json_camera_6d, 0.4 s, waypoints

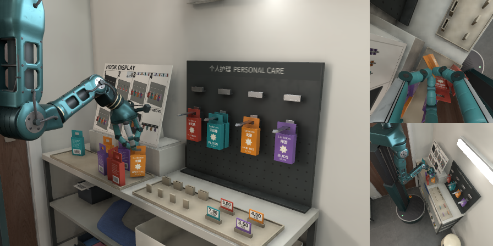R -179 77 1069, 25 93 27, -68 37 -63, 1, tips 0 -7 151, 9 5 152, -8 4 151. Base. Camera 427, 0 -98 -21
{"arm": {"position": [-0.179, 0.077, 1.069], "rotation": [0.688, 0.033, -0.725, -0.683, 0.367, -0.631], "gripper": 0.001, "thumb": [0.000, -0.007, 0.151], "index": [0.009, 0.005, 0.152], "middle": [-0.008, 0.004, 0.151]}, "base": [0.000, 0.000, 0.000]}

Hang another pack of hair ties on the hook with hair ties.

{"arm": {"position": [-0.163, 0.040, 1.044], "rotation": [0.609, 0.023, -0.793, -0.755, 0.321, -0.571], "gripper": 0.000, "thumb": [0.000, -0.001, 0.148], "index": [-0.002, -0.003, 0.145], "middle": [-0.002, 0.002, 0.148]}, "base": [0.000, 0.000, 0.000]}
